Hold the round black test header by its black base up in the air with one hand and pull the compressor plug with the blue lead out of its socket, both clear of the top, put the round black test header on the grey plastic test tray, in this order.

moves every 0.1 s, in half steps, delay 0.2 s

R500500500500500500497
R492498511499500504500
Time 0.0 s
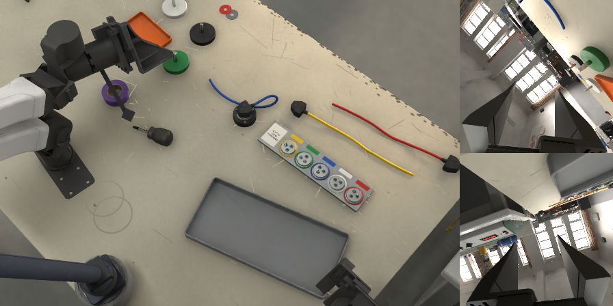C564 R548741309567529569432485572075 L459739429582514555450563559075

R479492532497498510500
R465482554494498518500
R454470573493496522500
R443470587493496527500
R436476594489496529500
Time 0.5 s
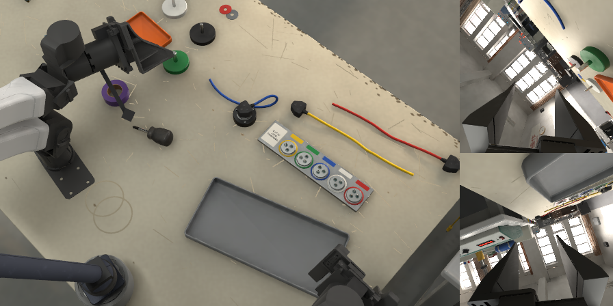C564 R543740317563536569432482571072 L459739429582514555450563559075

R431482598483496530500
R428486598481496526500
R427490600479496522500
R424494600476498519500
R426500602475498517500
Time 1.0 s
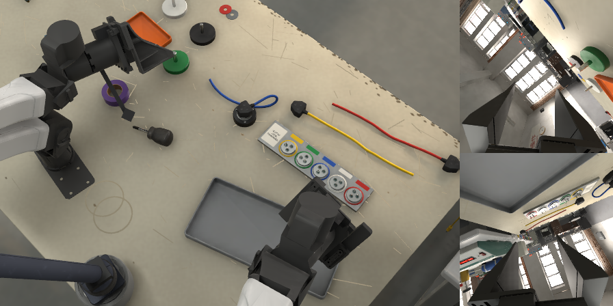C564 R528735341551555566435474572072 L459739429582514555450563559075

R429506600476496509500
R429512600474496505500
R429516597474496501500
R431522598475496497500
R431526598476496492500
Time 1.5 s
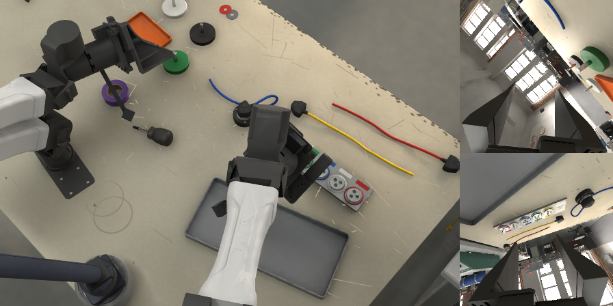C564 R511735366542572556435481574072 L459739429582514555450563559075

R435534599479498492500
R439542597482500491500
R453554587484506491500
R467564575488512493500
R482566559492514497500
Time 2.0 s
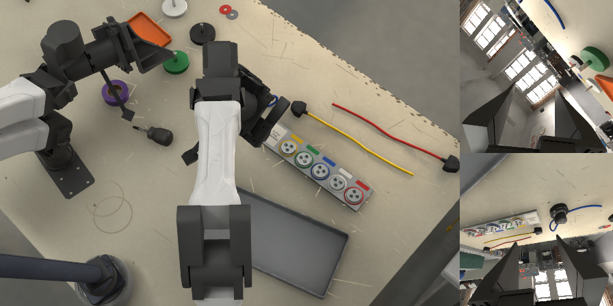C564 R496741391545577546433495574072 L459739429582514555450563559075

R489558542494514498500
R494540525
R496526512497506498500
hold
hold
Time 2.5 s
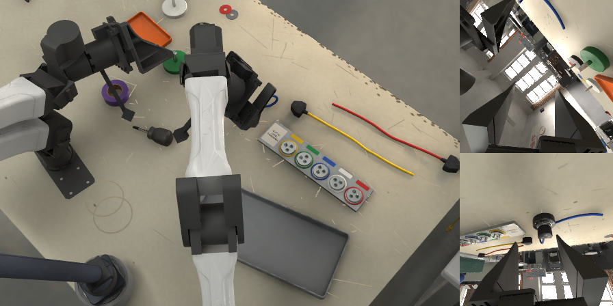C564 R492752403550578539440499580072 L459739429582514555450563559075

hold
R487506501500506500500
R477504508506510499500
R475512521510512500500
R483528530510510500500
R504548525
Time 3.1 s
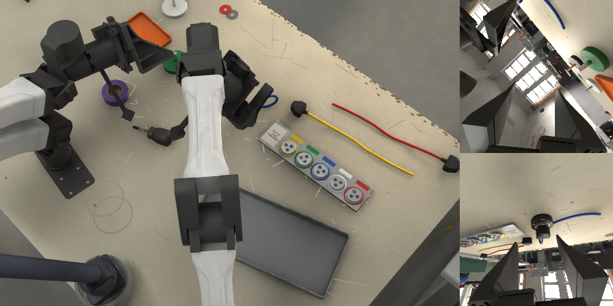C564 R490751404551577539442497582072 L459739429582514555450563559075

R518560516498502499500
R517558510
R517556507
R518550503
R514546501494500501500
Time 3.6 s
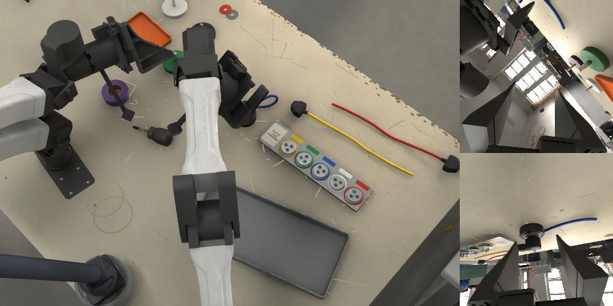C564 R490758409552575541446492584072 L459739429582514555450563559075

R510538497
hold
hold
hold
R503518492497498500500
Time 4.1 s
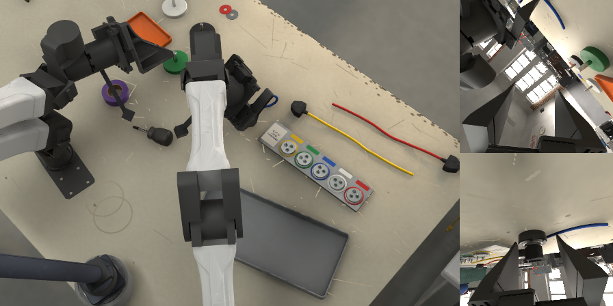C564 R492762410553575540446492584072 L459739429582514555450563559075

R504512491500498500500
R504508488
R503508490497498500463
hold
hold
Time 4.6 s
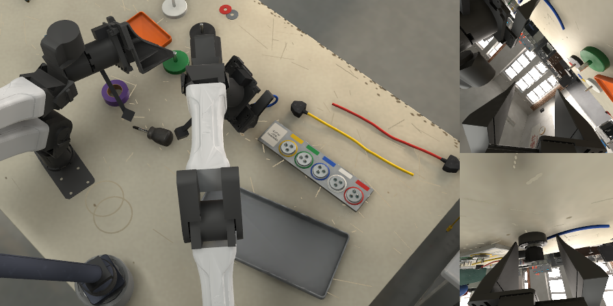C564 R492762410553574542446491584072 L459739429582514555450563559075

hold
R504500491 L501498498500502500500
R502484487 L508490486500510503500
R503462480 L517480470501520508500
R501430471496498502500 L524464458502528511500
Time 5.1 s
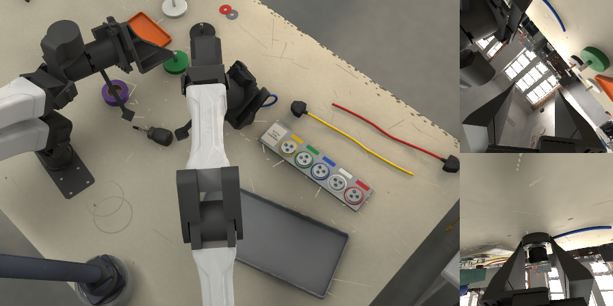C564 R492763410553574542446491584049 L459739429583514554450563559075

R499398467499496504500 L530454445503536512475
R499370454500488510500 L536446434504544515500
R497356443500480517500 L539442427504550518500
R496376425494470525500 L540440422503552517500
R495414409488462531500 L538442418504554515500
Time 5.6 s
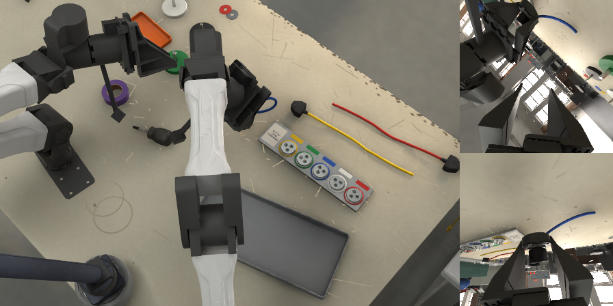C564 R492750400547579538442495581049 L465731417592525530461558571050

R493446398485456534500 L533448418502554514500
R491456394487454535500 L529452417501554513500
R488452395495452534500 L529452417502554511500
R487446396506452536500 L530448415503554510500
R486444398514454535500 L529450417501554508500
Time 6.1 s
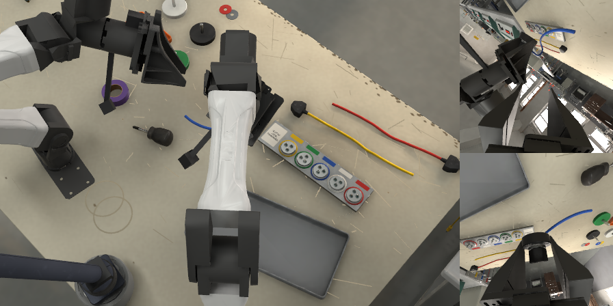C564 R490734379510591539421484559049 L473719397592536489489554584050

R487444403522456534500 L529452417500554507500
R485446405531456532500 L531454414496556505500
R485448405536458532500 L531454411495556504500
R485450405543462529500 L529456412495556504500
R486450408547466527500 L529456412495556504500
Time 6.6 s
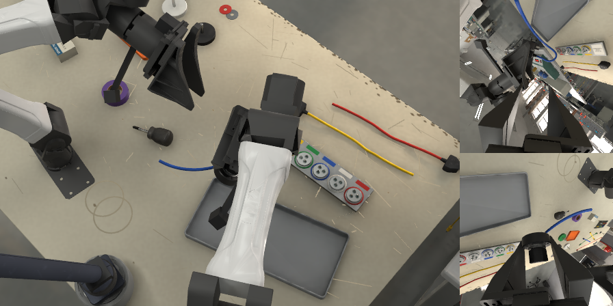C564 R487724355469583546414455523049 L480708377576542450523554581050

R485452412552470523500 L529458412492554501500
R487454416555474520500 L529460412489554502500
R487460423551478518500 L531464411486556502500
R488464435544482515500 L532466409486554502500
R489472447533486512500 L527470413486550502500
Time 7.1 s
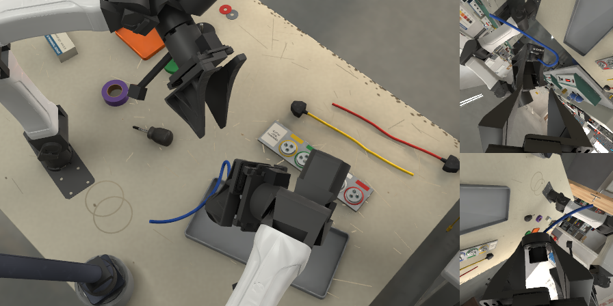C564 R485714333442553562423438482049 L487698356545539420555559559050

R491480458526490509500 L523476418487544501500
R492486474517494507500 L512496427490532500500
L500516436493520502500
L492524450496512502500
L493526462
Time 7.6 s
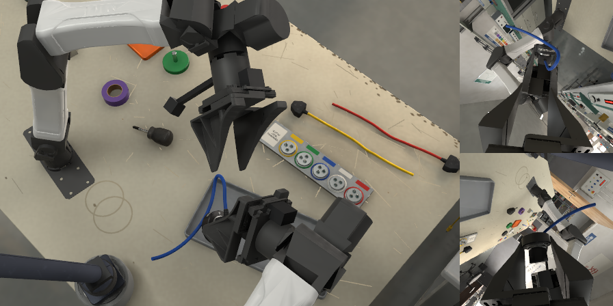C564 R484709324434536566430439463049 L492693338515531406570563532050

L494518478
L493502490498500499500
hold
hold
L496508495501500508488
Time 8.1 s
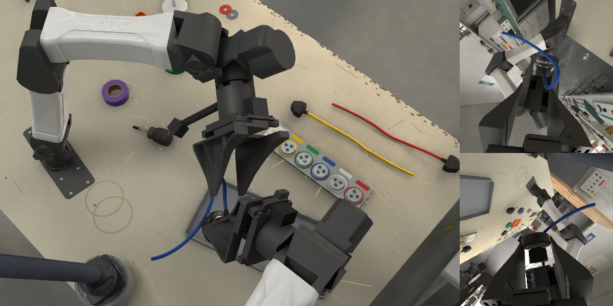C564 R484709324434536566430439463049 L492698331511530405570565529050

L499522492501502516500
L504532488501502516500
L510532483
L506520482500500503500
L499512484500500500500
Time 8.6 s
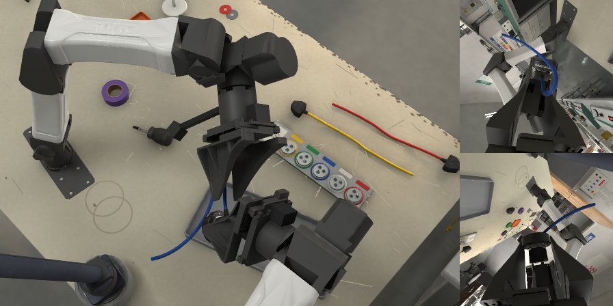C564 R484709324434536566430439463049 L491701330508531405566569529038

L497508490
hold
L497496498
hold
L498496496
L497504488502498497500
L497510478
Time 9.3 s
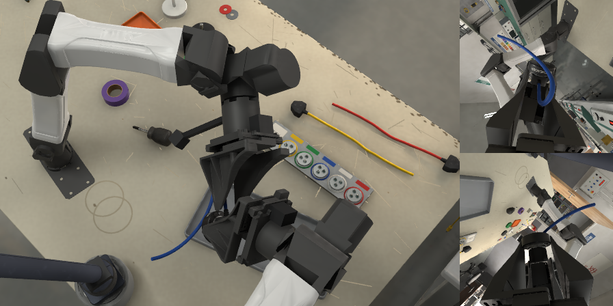C564 R484709324434536566430439463049 L492703328508530405566570528038

L495512476
L495508479
L494502488
hold
hold
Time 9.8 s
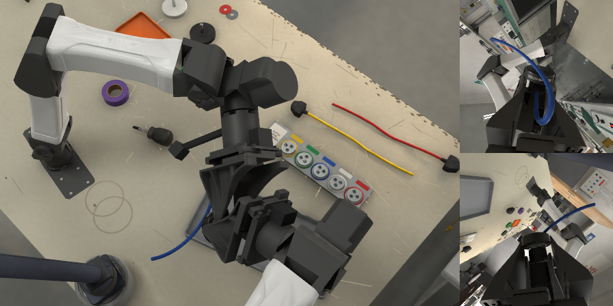C564 R484709324434536566430439463049 L491706324508531405566570528038

L497496498502498497477
hold
hold
hold
L498492499501500496500
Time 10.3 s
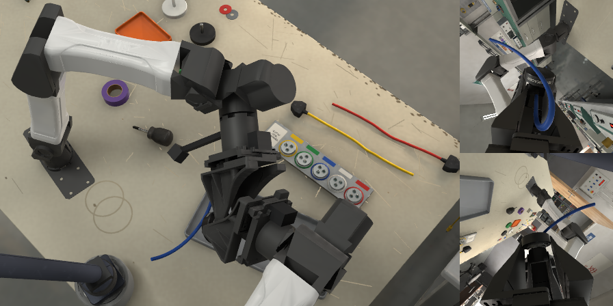C564 R484709324434536566430439463049 L491706323509531405566569529029

R492502494498498503500 L506484502498498489500
R489510487491498506500 L518474506497498480500
R487518481484498508500 L527460507496496472500
R483524475478500509500 L536444512494496464500
R480528470472500512500 L544434515493494455500
R476534465466500512500 L553422516492494447500
R466530458462500522500 L561408518492494432500
R458526452455500531500 L569396518491496417500
R452520450451500536500 L574388517491496407500
R453520449451498536500 L576388518492494410500
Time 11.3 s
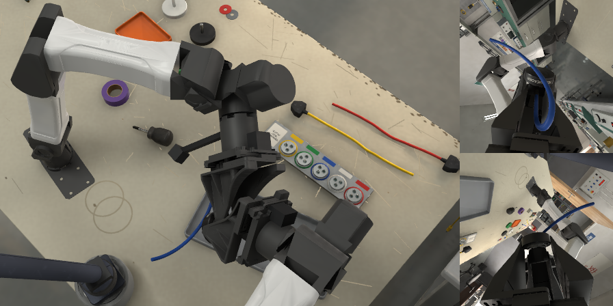C564 R483710323433536565431438463049 L492706323510530405568567529029

R470534456461498516500 L565404520492490437500
R490548466472498494500 L548424523493486465500
R503554472476498482500 L538434523493484482500
R505552474477498481500 L533434522493488482500
R483540463465502504500 L543418516491496451500
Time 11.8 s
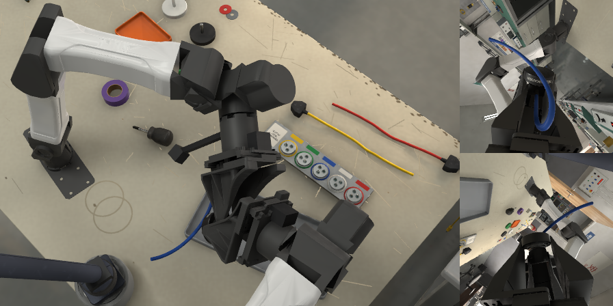C564 R483710323433536565431439462049 L493706324511532406566569531029

R462524450454504529500 L561398512489502417500
R451516445449504539500 L569388511489504403500
R450518446451500536500 L571386515490500406500
R469534458461498513500 L560408519493490438500
R489550467472496492500 L546428521494486468500
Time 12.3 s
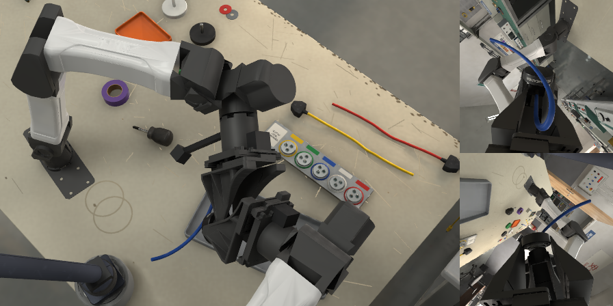C564 R483709323432534565433435464049 L493705323510529405571565527029

R503556472477496481500 L535436523493484485500
R505554474477500481500 L532436521493488482500
R483540463465502504500 L544420518491494451500
R461524452453504530500 L559400514490502419500
R450516446448504541500 L568390512489504403500
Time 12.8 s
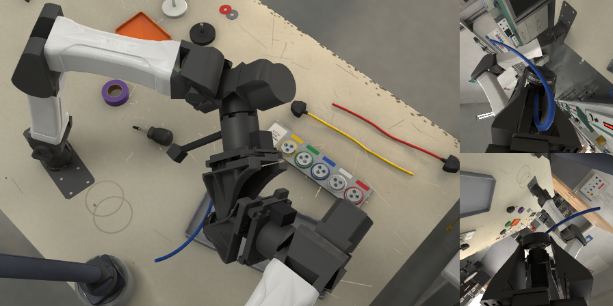C564 R484711324434537565429442460049 L493706324512533406563570533029

R449516448449500539500 L570388516491500407500
R471532462462496514500 L562408523492490440500
R492548470473496493500 L547428524494484471500
R505554474477496481500 L537436524492482487500
R506552475479498482500 L532436524491486486500
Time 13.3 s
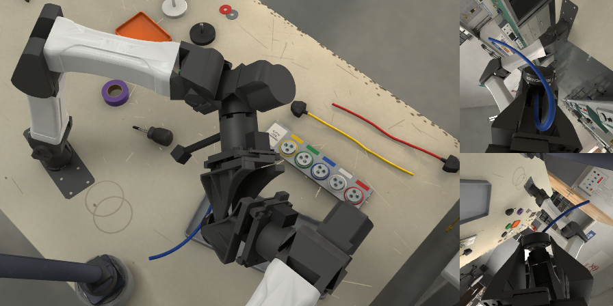C564 R483710323432535565432436464049 L492705323509530405570566528029

R484538464465502504500 L543420519490496453500
R463526453453504527500 L557404514490502419500
R452518447449502539500 L567392514491504404500
R452518447450500538500 L571390518491498407500
R471534459463498513500 L561410522492490440500
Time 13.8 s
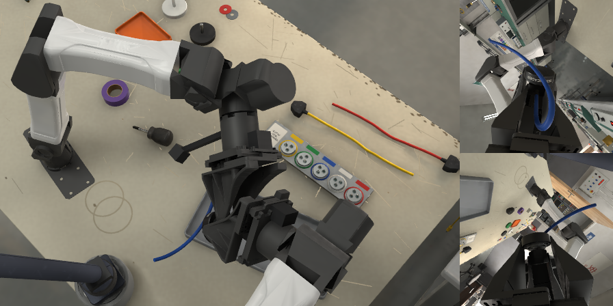C564 R483709323432535565432436464049 L493705323510530405570566529029

R494550468473496490500 L547430524494484471500
R505556474478496479500 L537440524494482488500
R509556477478498476500 L528444523493486492500
R506554475474502481500 L525442521491492486500
R506552472
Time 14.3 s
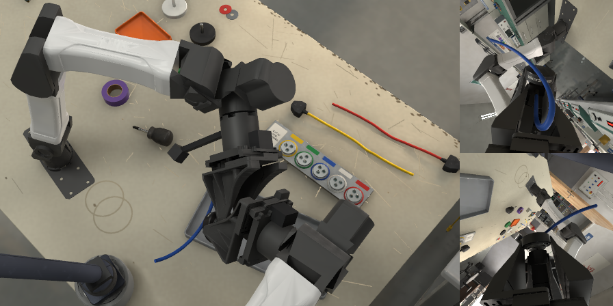C564 R484710323433536565430441460049 L493706324512532406564570532029

R504550471471504489500
hold
R499548467469504495500 L525436516490496473500
R479536457461504513500 L541416515489500445500
R457524446450504535500 L558396513488504415500
R447518441444504543500 L568386512491504401500
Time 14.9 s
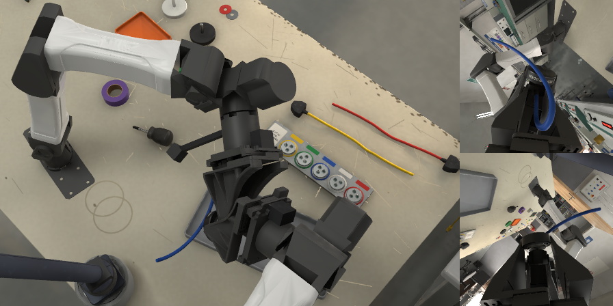C564 R484711324434538565428443460049 L493706324513533406563570533029

R449518445448500541500 L571384518491498404500
R471534459462498514500 L563404526492490437500
R494552468473496490500 L549426528494482471500
R506558475478496479500 L540436530495480486500
R509558474478498476500 L531438525493484490500
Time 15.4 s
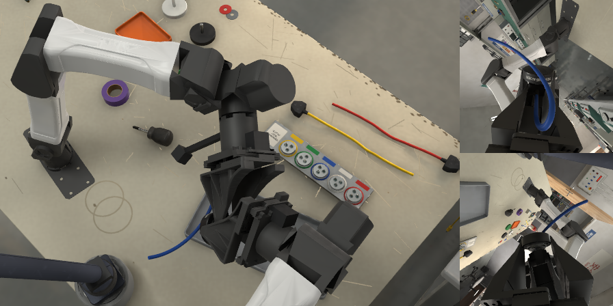C564 R482709323432535564433435465049 L492705323509529405571565527029

R506554472474500481500 L526438522491490486500
hold
hold
R479540455458504514500 L544412518490500443500
R459528445445504534500 L561392515489504413500
R447520441442504545500 L570382516489504400500
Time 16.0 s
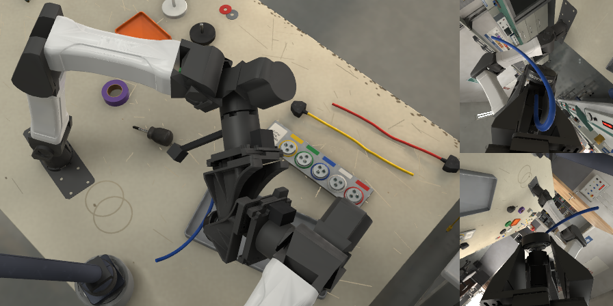C564 R484711324434537565428443460049 L493706324513533406562571533029

R453516449451502536500 L557394520491498417500
R496516482484500498500 L509446512494498481500
R523534499500496470500 L486482505495494521500
R532534506508496462500 L478494503496494536500
R528520508512496469500 L478500503495496534500
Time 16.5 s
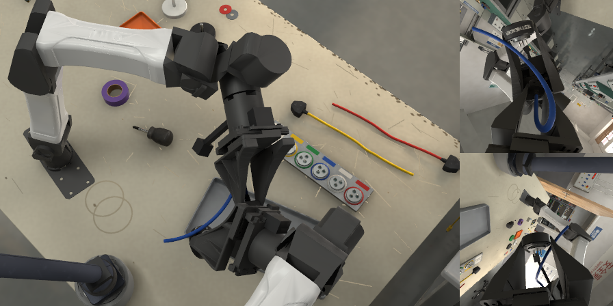C564 R478712318428538559439425475049 L501697326520524405583547530029

R517506507510498483500 L485500504497498520500
R505498504506498492500
hold
hold
hold
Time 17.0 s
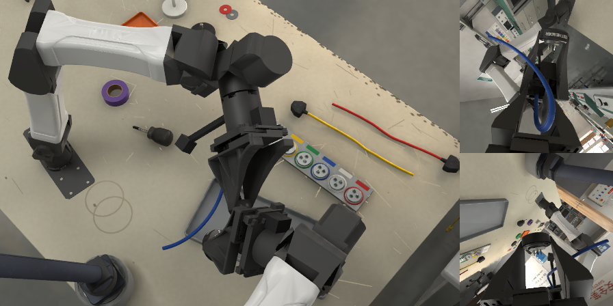C564 R484718319435549559427439470049 L497698326518527405571563532029

hold
R508498493500500493500 L494498525499498504500
R512502487498502489500 L492498551502496504500
R518504496495504484500 L490504577507486500500
R523506512490508480500 L490504592512476497500
R528506523486510475500 L490510605521466495500
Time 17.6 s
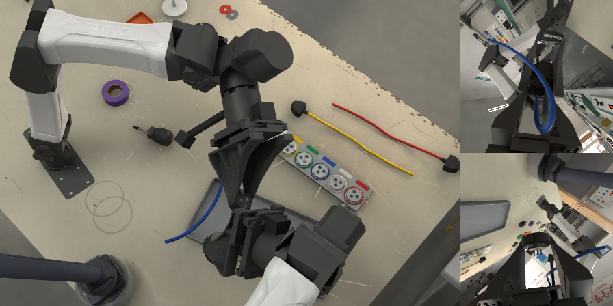C564 R485719318437552558425440472049 L497699331519528406568565534029

R528508530485510474500 L493520611525458496500
R530514537485514474500 L496532614528454498500
R532518538486516475500 L499540613530452500500
R532518538491518476500 L506544614530452500500
R533518539493520475500 L507546619530452500500
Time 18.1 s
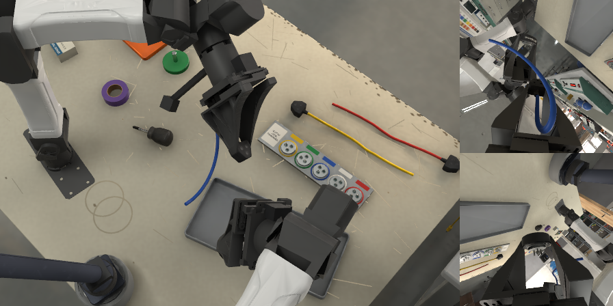C564 R491723322453570554413453485049 L497704356546543422555556562029

R534518542498524476500 L507546622530452500500
R532522541499526477500 L503546621530452500500
R530530537501526478500 L496546621529452501500
R528538533501526478500 L487546622529450501500
R526538532504526481500 L481548620528450503500
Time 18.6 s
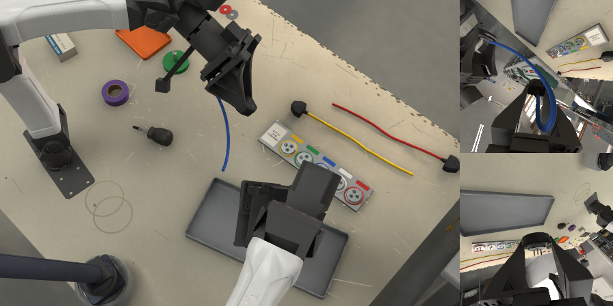C564 R498728330479581555404472504049 L499717384569559458523538590029

R528538533507528483500 L476550621528450503500
R528542533510528483500 L470552619528450503500
R523550529512526484500 L463554614526450505500
R517560525508520489500 L463564602524454505500
R513566517508514493500 L468574588522460504500
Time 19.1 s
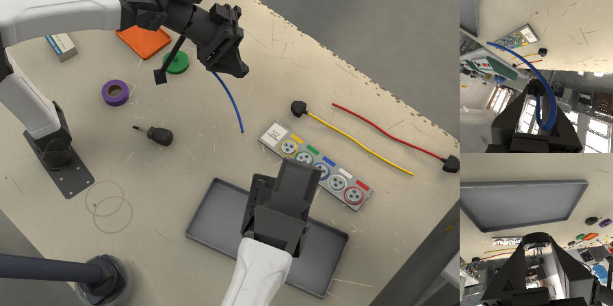C564 R506738337505581559404487525049 L495731413574567503482516597029

R508562513505508496500 L476578559516472502500
R502556507 L488578533507484500500
R501544506 L497570515503492500500
R498534503 L497556508
L496534505
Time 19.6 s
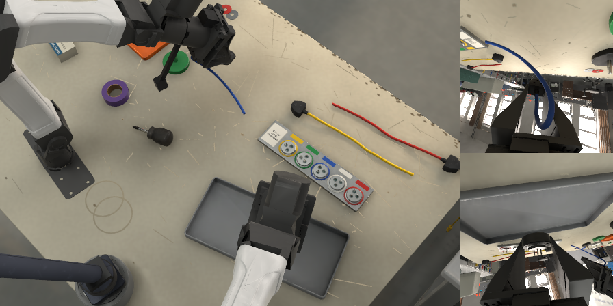C564 R508752340515577561406492534049 L488748430567567532457500590029

R500510503
hold
hold
R499520502501502498500 L498518503
R500534503 L498530503
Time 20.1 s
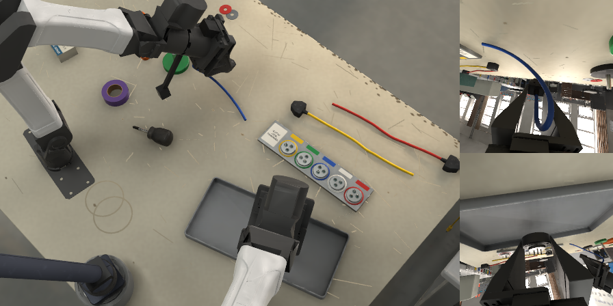C564 R508755340515577561406491534049 L488754430567567533456500590029

R500540500 L496538505499496502500
R500534503 L498536506
R500526503503502500500 L499532504
R500520503 L498528506
R499514502 L498524506502496501500
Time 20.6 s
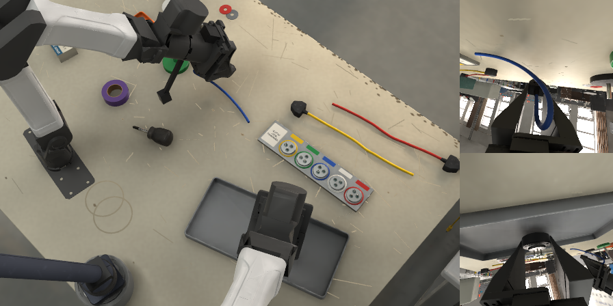C564 R508761340516577561407492535049 L488759430566567532456500590029

L498520506
L498516503500496500500
hold
hold
hold
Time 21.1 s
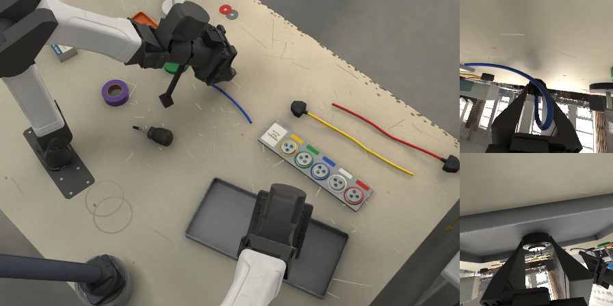C564 R508762341517576563407492535049 L488763431566567533455500589029

L498512503
L498518503
hold
hold
hold
L499514502
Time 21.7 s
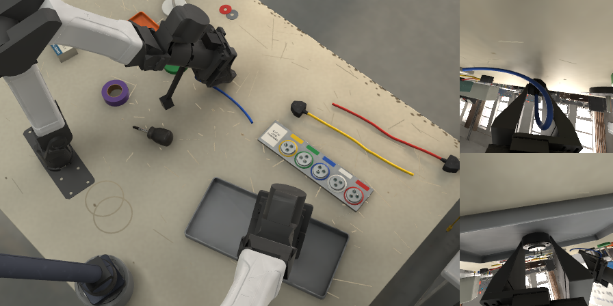C564 R508762341517576563407492534049 L488765431566567533455500589029

L498518503
L495516504
hold
hold
R498510493496502502517 L493512500499498504521
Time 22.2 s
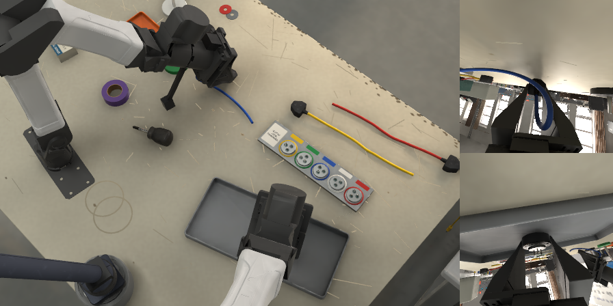C564 R508762341517576563407492534049 L489765431567566534455500589029

R498506493 L493508500
R498504493 L492506501
L494504501
R497494490 L494492501
R497478488 L493476502
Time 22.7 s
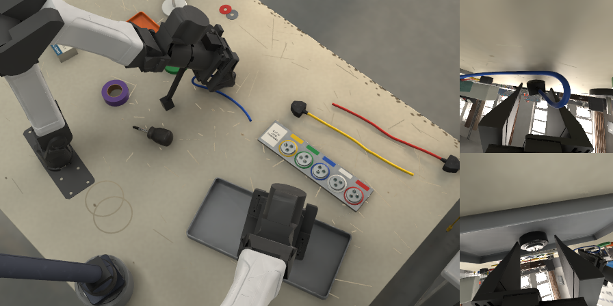C564 R508762342516576563407491535066 L488766431566567534455500589050

R496454485497502500500 L491450498
R497426490 L491422498
R498400489 L487400498
R497388483 L479390495
R495394479 L477396491
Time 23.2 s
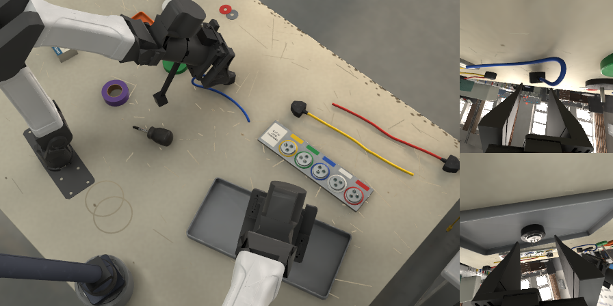C564 R507754338516578561407492535066 L486758429565569533455500589050

R495408479 L475410489
R496428482 L479428495
R496444485 L484446495
R500464490 L491464498
R500476497
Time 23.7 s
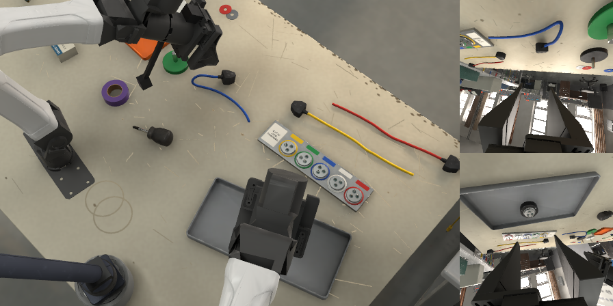C564 R506735334516578561407492535066 L481739427565568533455500589050

L499484502
hold
hold
hold
hold
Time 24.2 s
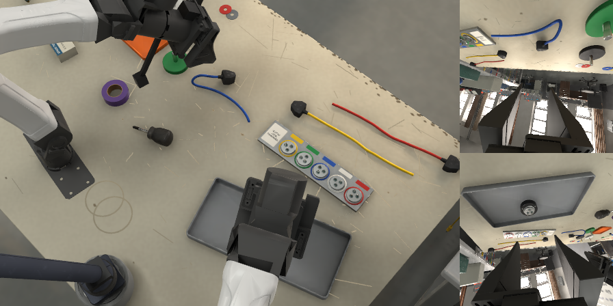C564 R506732333516578561407492535066 L480737426565568533455500589050

hold
hold
hold
hold
hold
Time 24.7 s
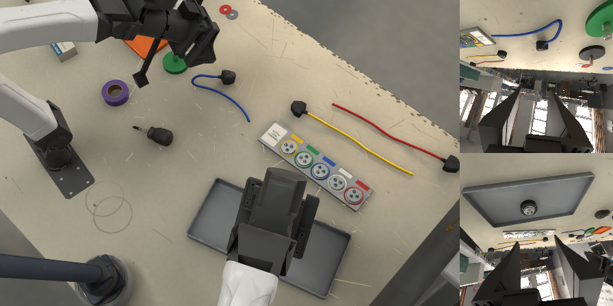C564 R506732333516578561407492535066 L480737426565568533455500589050

done
